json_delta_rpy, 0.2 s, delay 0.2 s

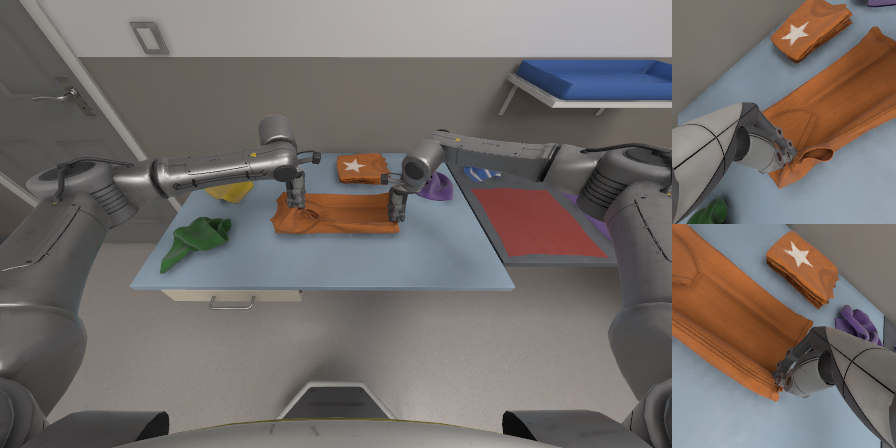R 634 -192 809, -35 0 -93, 93 -1 -35, 0, tips 19 52 132, 26 57 136, 4 50 133, -11 51 132. L 637 113 868, -35 0 -94, -94 0 35, 0, tips 19 -51 133, 27 -54 136, 4 -47 132, -11 -50 131. Base. Head 0 48. Camera 135 -1 1342, 67 0 -75, 0 -100 0

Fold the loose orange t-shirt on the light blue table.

{"right": {"position": {"x": 5.6, "y": 0.1, "z": -1.7}, "rotation": {"roll": 0.0, "pitch": 1.6, "yaw": 0.0}}, "left": {"position": {"x": 16.2, "y": -0.3, "z": -5.6}, "rotation": {"roll": 0.0, "pitch": 1.9, "yaw": 0.0}}}
